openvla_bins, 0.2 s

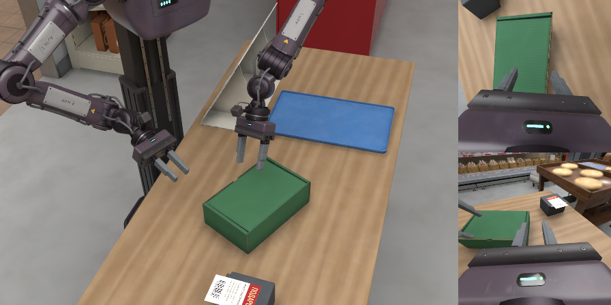R -129 53 1427, 70 65 -28, -66 46 -59, 30. L 58 26 1532, -14 97 20, -67 -24 70, 70. Base. Camera 1168, -5 -75 -66

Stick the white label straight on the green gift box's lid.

133 153 109 88 97 130 70 151 139 106 151 125 125 70 128 128 128
